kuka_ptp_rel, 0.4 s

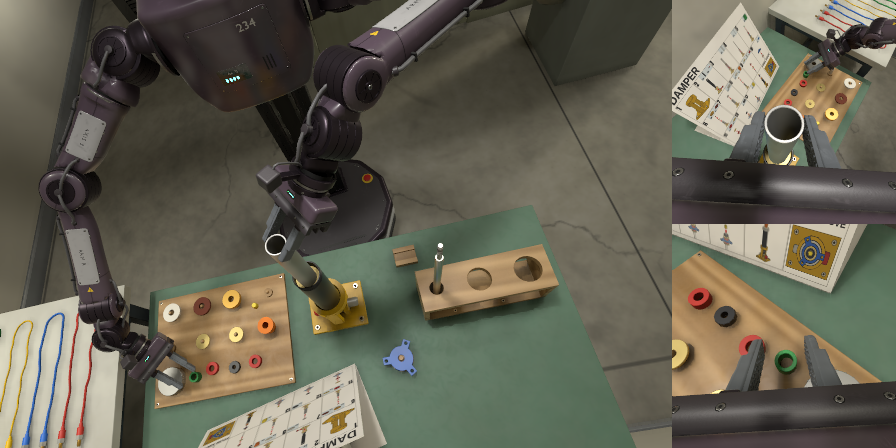R joints 56 52 -103 41 -1 41 -110, 617 -445 773, 57 47 -67, 64 -77 0, 40. L joints 109 43 -94 107 -45 13 -80, 542 -19 1183, 31 -68 -67, -91 -41 0, 37. Torso joints 764. Base. Camera 816 133 1745, -44 -8 -89, 25 95 -21

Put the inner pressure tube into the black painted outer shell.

R: PTP_REL {A1 0.01, A2 0.06, A3 0.00, A4 0.06, A5 0.00, A6 0.01, A7 0.00}
L: PTP_REL {A1 -7.73, A2 1.04, A3 -4.45, A4 2.06, A5 7.23, A6 -7.26, A7 -5.58}
L: GRIP(0.4)
